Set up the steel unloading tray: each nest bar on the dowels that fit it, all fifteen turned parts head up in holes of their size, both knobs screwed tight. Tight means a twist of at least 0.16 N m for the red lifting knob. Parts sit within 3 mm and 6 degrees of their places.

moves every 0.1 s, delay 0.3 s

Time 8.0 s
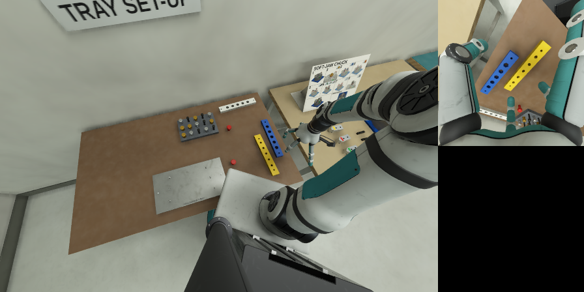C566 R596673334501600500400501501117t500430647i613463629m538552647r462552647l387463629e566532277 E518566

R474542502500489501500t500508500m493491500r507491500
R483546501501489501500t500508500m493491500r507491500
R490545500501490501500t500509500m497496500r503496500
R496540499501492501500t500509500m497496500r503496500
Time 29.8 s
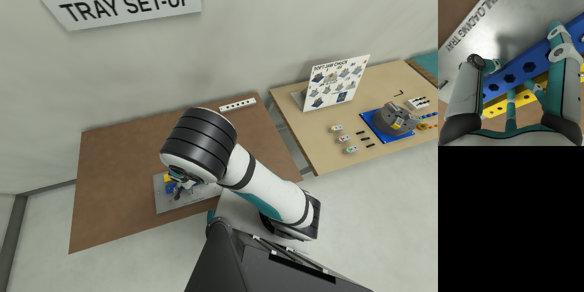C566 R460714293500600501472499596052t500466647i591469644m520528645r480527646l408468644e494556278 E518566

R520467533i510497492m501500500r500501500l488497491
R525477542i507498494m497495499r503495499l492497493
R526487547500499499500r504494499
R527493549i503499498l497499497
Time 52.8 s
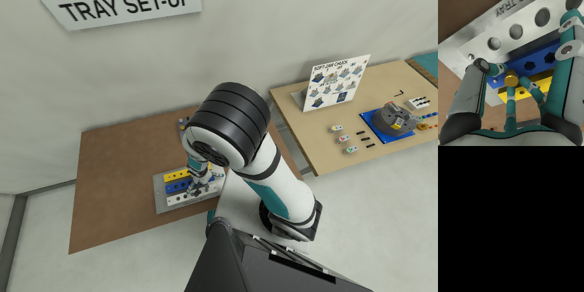C566 R480709297500600500456500590033t500475646i606466635m515520646r486520646l396466637e505549282 E518566

R501491501l496499496
R500477503
R499469514500498500500l496499496
R497471531500494500500
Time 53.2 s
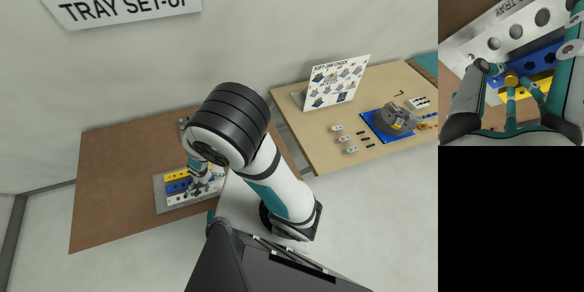C566 R480709297500600500456500590035t500474647i613463629m515521647r486520646l391465632e505549282 E518566

R495479545500493500500i500500499
R494487552500493499500
R494493554500492499500i501500499
R494496553500492500500
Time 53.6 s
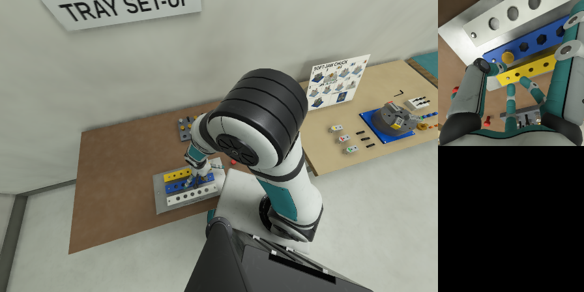C566 R478696309499600500450500586035t500474647i612463630m515521647r486520646l390465632e515542282 E518566

R494498553500492500500i502500498
R494499553501492500500i504499496
R493500553501493500500
R493500553501493500500i502499498
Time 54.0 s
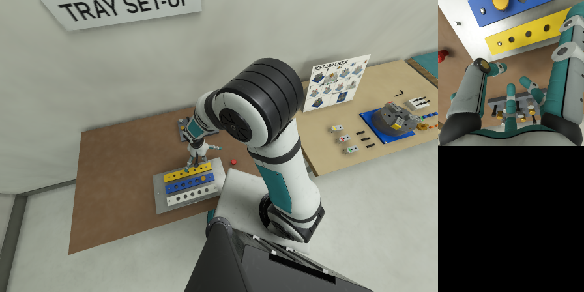C566 R475694333500600499440501580035t500474647i610464632m515521647r486520646l390465632e516547292 E518566

R494500553501492500500i502499498
R494500553501492500500i504499496
R494503547501494500500i504499496
R495507538501495501500i503499497
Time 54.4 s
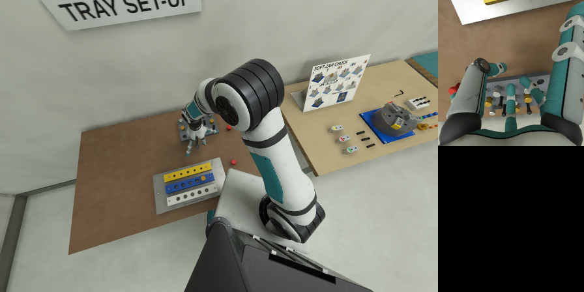C566 R472695353500600499432501573035t500474647i610464632m515521647r486520646l390465632e515553301 E518566

R497507524501497501500i503499497l496498496
R499503509
Rl497499497
Rl499500499
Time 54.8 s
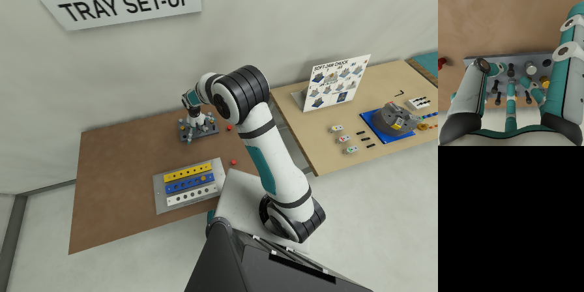C566 R470697373500600499425501567035t500474647i611464631m515521647r486520646l389464631e513565312 E518566

R501499499500500500500
hold
Rl498499498
R501506498t500504500i501500499m498497500r501498501l498499498
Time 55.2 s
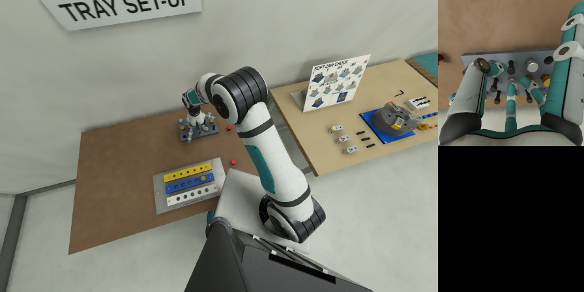C566 R470697374500600500425500567035t500474647i612464630m515521647r486520646l388464630e513565312 E518566

R500520498t500504498m497497498r501498499l499500499
R500523499t500510495i499500501m494492495r505493496l502501502
R501512499t500502500i502499498m498498500r501498500l500500499
R501502499t500503502m498497501r502497501
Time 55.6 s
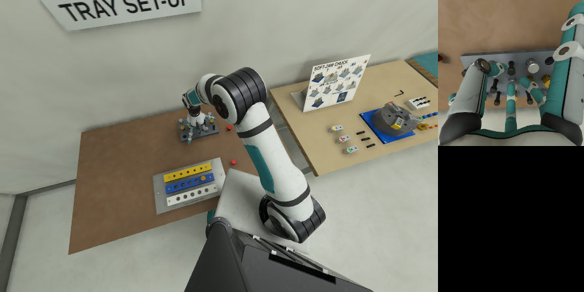C566 R469702374500600499425500567030t500477646i611464631m514519647r486519647l387463629e512568314 E518566

Rt500504503m497496502r503496502l498499498
R501500499t500503501m498497501r502497501
Rt500504500m497497500r503496500
R500500499t500507496i499500500m497495497r504495497l502501502
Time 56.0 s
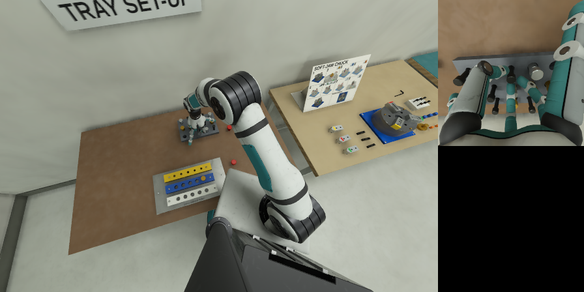C566 R470705374500600499425500567020t500483647i612464630m511514646r489515646l388464629e511570315 E518566

Rt500514491i497501503m493490492r508490492l506502505
R501492498t500518488i494502505m490487490r510487490l506502505
R501481498t500516490i494502505m491488491r508488491l506502505
R502475488501499500500t500518488i494502505m490486490r510486490l506502505
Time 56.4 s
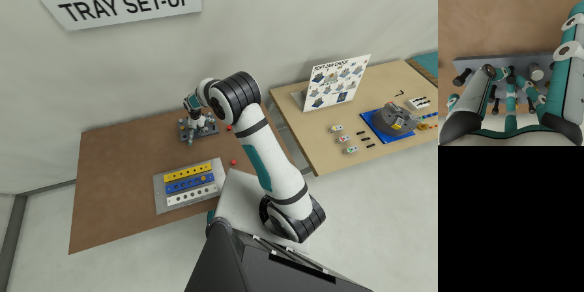C566 R469706374500600499425500567014t500486646i610464631m509512646r491512646l388464630e511571315 E518566

R504477470500498500500t500520487i494502505m489485489r511485489l506502505
R504483455500498500500l506502504
R505490449500498500500l506502504
R506495447500497500500l507502504
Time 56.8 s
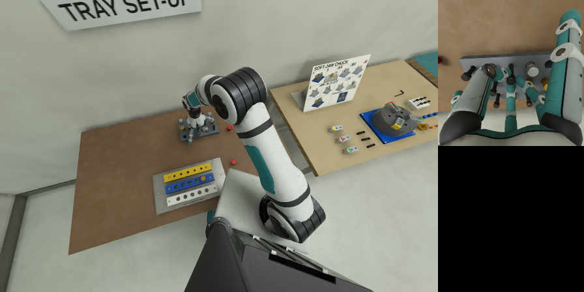C566 R470697368500600500424500566012t500487645i603467638m508511645r491512646l396466637e513562309 E518566

R506497447499497500500t500519487l507502504
R506498447499497500500l507502504
R506499447500498500500l507502504
R506500447500498500500
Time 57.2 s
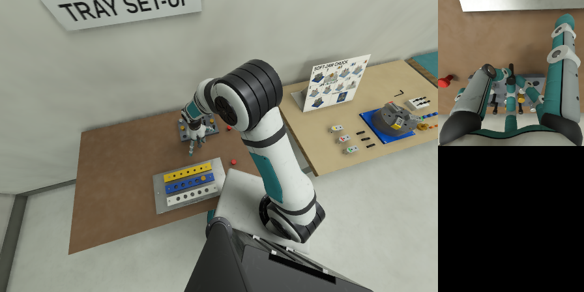C566 R472695349500600500422500563012t500487645i600467640m508512645r491512646l403469641e514554301 E518566

R506500447499497500500
R505503454
R504506464499498500500
R503506478
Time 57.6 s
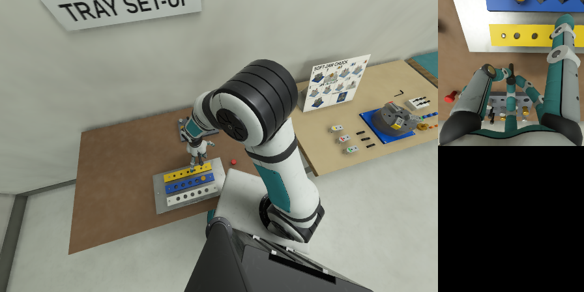C566 R474695326500600500420500560012t500487645i600467640m508512645r491512646l410471645e515547290 E518566

R502503491
R501500498500500500500
hold
hold
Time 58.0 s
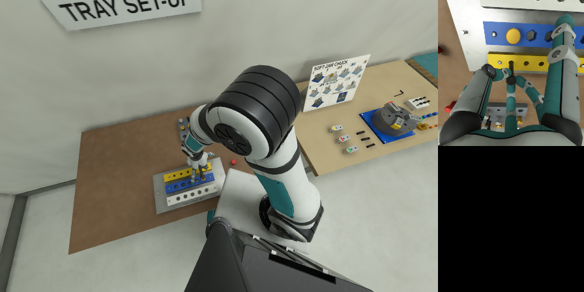C566 R475697313500600500419500558012t500487645i600467640m508512645r491512646l411471645e514544284 E518566

hold
R501501500
R501503500
R501504500
R501504499
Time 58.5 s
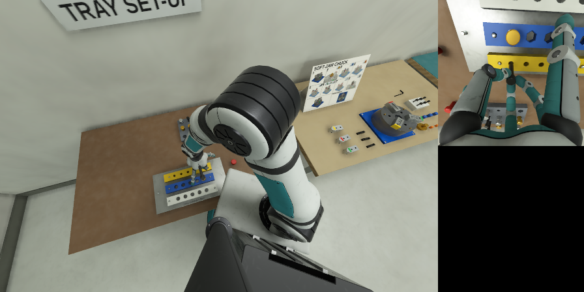C566 R475698313500600500419500558012t500487645i600467640m508512645r491512646l411471645e513545284 E518566

R501504499r511484488
R501504499
R501504500
R501504500
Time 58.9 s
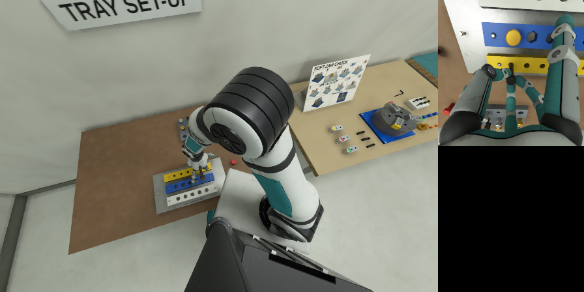C566 R475700313500600500419500558012t500487645i600467640m508512645r491512646l411471645e512546285 E518566

R501505500
R501504499
R501504499
R501504499
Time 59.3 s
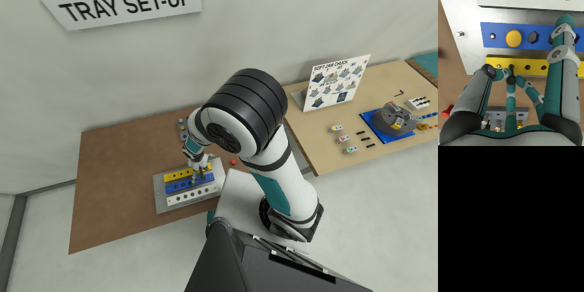C566 R475702313500600500419500558012t500487645i600467640m508512645r491512646l411471645e511547286 E518566

R501504500t500511494m493492494r506491494
Rt500501500m499499500r501499500
R501500499t500499500m501500500r500501500
Rm501500500r500501500
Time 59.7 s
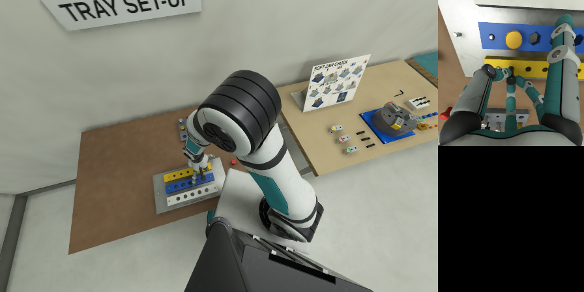C566 R475704313500600500419500558012t500487645i600467640m508512645r491512646l411471645e509548287 E518566

Rt500500499m500501499
Rt500500499m500501499r499501499
Rt500497499m502503499r498503499
Rt500496499m502503500r497503499
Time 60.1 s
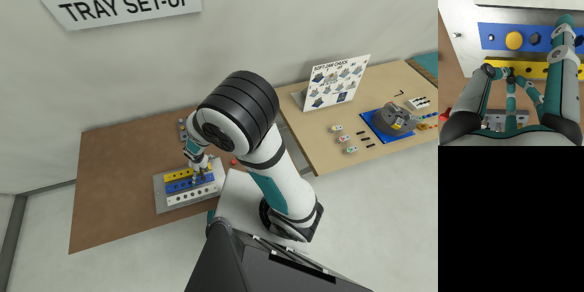C566 R475705313500600500419500558016t500484646i600467640m510513646r490514646l411471645e509549288 E518566

Rt500496500i502499498r498502500l496499498
Rt500497501i506498495m501502501r499501501l488496493
Ri508498494r499501501l484495490
R501500500i509497492m501501501l485495489
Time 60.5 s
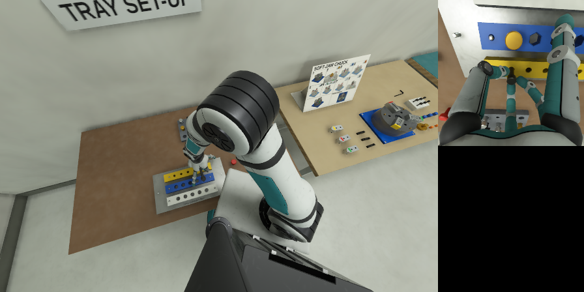C566 R475705313500600500419500558022t500481645i600467640m511516645r488516645l411471645e509549288 E518566

Rt500499501i507498494m501501501l488496491
Rl492497493
Rl495499496
Ri504499496
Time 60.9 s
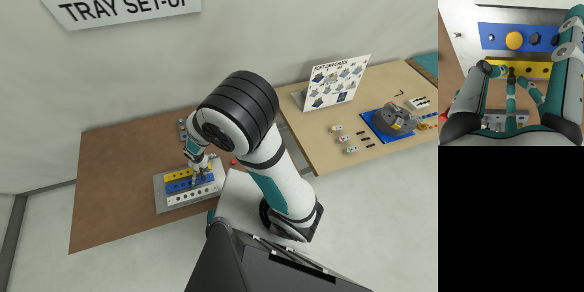C566 R475705313500600500419500558026t500479646i608465633m512517646r487517646l393465634e509549288 E518566

Rl496499497
R500493500t500497500m502503500r498503501l497499497
R500478501500501500500t500496500m503503500r498504501
R496471510500504500500m502503500r498503500
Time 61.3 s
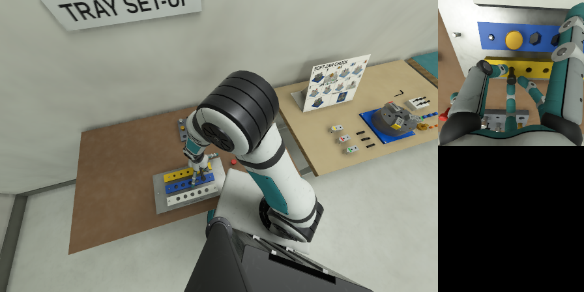C566 R475705313500600500419500558027t500478647i609465632m512517647r487517646l389464631e509549288 E518566

R488477527500509500500
R480488541500512500500
R476495547500513500500
R476499548500514500500
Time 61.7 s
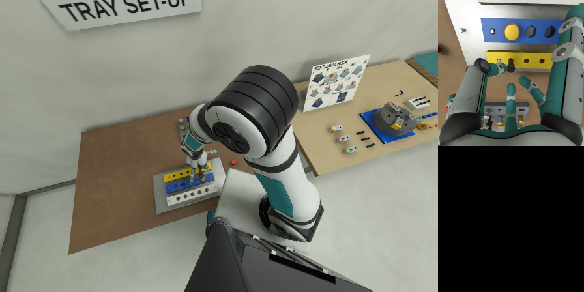C566 R472695319500600500423500563034t500475647i609465633m515520647r485520646l387463629e513545286 E518566

R477499548500514500500
R478499547500513500500
R477499547501513500500
R477500547501514500500
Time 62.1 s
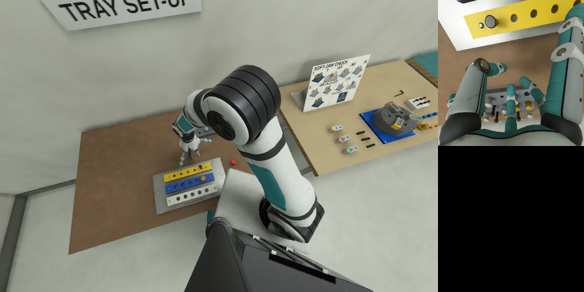C566 R463694336500600499435501576035t500474647i609465633m515521647r485521646l387463629e511550293 E518566

R477500547501514501500
R477499547501513501500
R477499548501513500500
R479503542501512500500
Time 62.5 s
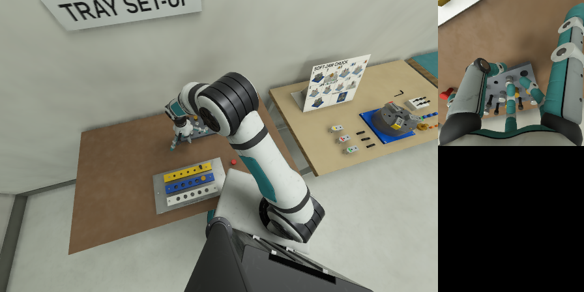C566 R452695360500600499455501589035t500474647i609465633m515521647r485521646l387463629e505565305 E518566

R485513530501510501500
R491515517501506501500
R497508506
R500500500
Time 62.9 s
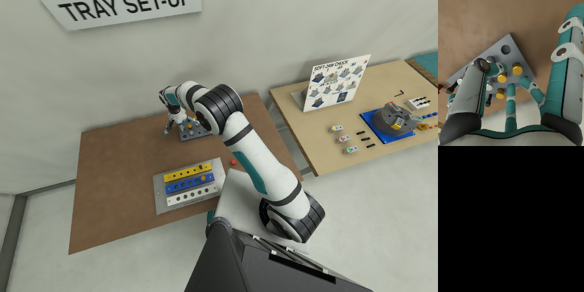C566 R443697378501600499471501596035t500474647i609465633m515521647r485521646l387463629e501581313 E518566

hold
hold
R500499499500500500500
R500500499
